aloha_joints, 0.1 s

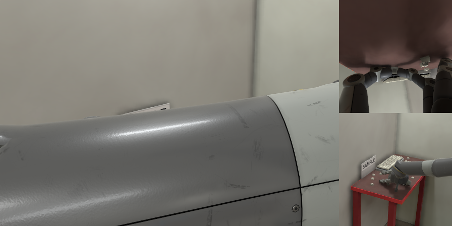R joints -73 85 -69 112 34 46 -18, 555 -34 12, 14 -72 -68, 98 3 17, 11, tips 0 -20 158, 30 117 164, 0 14 160, -30 118 162. Torso joints 740. Camera 44 319 443, 75 -55 -38, -61 -79 -8
[-1.283, 1.483, -1.204, 1.959, 0.589, 0.810, -0.320, 0.07, 0.000, -0.020, 0.158, 0.030, 0.117, 0.164, 0.000, 0.014, 0.160, -0.030, 0.118, 0.162, 0.740]

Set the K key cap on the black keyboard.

[-1.281, 1.481, -1.203, 1.959, 0.590, 0.809, -0.321, 0.05, 0.000, -0.020, 0.157, 0.030, 0.120, 0.161, 0.000, 0.013, 0.159, -0.030, 0.118, 0.162, 0.740]
